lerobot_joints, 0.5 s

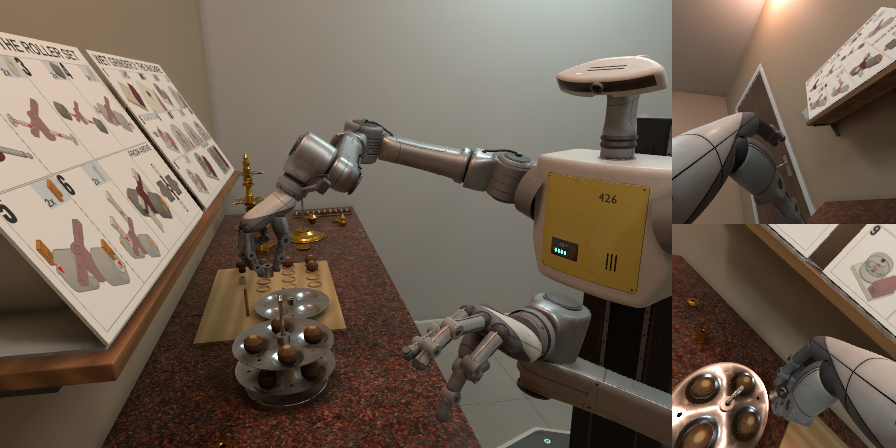R joints 94 66 -83 104 68 -71 74, 736 -258 233, 0 0 -100, 98 -18 0, 14, tips 16 33 134, 26 64 136, 6 63 135, -11 47 60. L joints 41 47 -47 115 -33 -71 94, 722 214 237, 89 2 -46, -44 -23 -87, 104, tips 9 10 133, 25 -111 135, 7 -113 136, -11 -44 71. Torso joints 578. Base. Camera 1027 575 558, -46 -85 -27, -87 49 -5
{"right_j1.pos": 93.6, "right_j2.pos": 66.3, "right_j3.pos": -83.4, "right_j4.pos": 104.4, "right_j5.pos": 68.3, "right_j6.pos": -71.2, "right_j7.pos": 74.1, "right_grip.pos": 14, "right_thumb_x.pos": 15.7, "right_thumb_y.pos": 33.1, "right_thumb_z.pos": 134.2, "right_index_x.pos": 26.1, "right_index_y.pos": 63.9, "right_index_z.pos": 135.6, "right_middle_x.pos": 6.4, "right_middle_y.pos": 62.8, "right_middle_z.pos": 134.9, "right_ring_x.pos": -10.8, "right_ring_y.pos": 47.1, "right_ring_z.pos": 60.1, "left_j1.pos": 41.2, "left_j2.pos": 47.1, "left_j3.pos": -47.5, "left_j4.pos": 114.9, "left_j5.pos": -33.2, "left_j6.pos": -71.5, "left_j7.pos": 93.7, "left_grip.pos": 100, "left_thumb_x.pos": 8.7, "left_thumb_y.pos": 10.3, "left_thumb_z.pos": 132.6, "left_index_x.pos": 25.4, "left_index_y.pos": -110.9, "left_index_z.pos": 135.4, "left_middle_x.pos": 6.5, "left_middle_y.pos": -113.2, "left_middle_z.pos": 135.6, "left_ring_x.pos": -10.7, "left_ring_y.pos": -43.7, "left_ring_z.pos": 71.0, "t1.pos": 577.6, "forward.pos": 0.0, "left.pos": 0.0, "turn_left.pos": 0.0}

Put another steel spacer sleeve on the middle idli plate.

{"right_j1.pos": 93.6, "right_j2.pos": 62.6, "right_j3.pos": -82.3, "right_j4.pos": 104.9, "right_j5.pos": 68.5, "right_j6.pos": -69.1, "right_j7.pos": 71.2, "right_grip.pos": 0, "right_thumb_x.pos": 15.7, "right_thumb_y.pos": 46.2, "right_thumb_z.pos": 130.0, "right_index_x.pos": 25.0, "right_index_y.pos": 56.8, "right_index_z.pos": 133.7, "right_middle_x.pos": 6.9, "right_middle_y.pos": 58.2, "right_middle_z.pos": 133.0, "right_ring_x.pos": -10.7, "right_ring_y.pos": 47.2, "right_ring_z.pos": 60.1, "left_j1.pos": 41.1, "left_j2.pos": 47.1, "left_j3.pos": -47.5, "left_j4.pos": 114.9, "left_j5.pos": -33.3, "left_j6.pos": -71.4, "left_j7.pos": 93.8, "left_grip.pos": 100, "left_thumb_x.pos": 8.6, "left_thumb_y.pos": 10.3, "left_thumb_z.pos": 133.1, "left_index_x.pos": 26.1, "left_index_y.pos": -112.8, "left_index_z.pos": 134.6, "left_middle_x.pos": 6.1, "left_middle_y.pos": -112.7, "left_middle_z.pos": 135.8, "left_ring_x.pos": -10.7, "left_ring_y.pos": -43.6, "left_ring_z.pos": 70.8, "t1.pos": 578.7, "forward.pos": 0.0, "left.pos": 0.0, "turn_left.pos": 0.0}
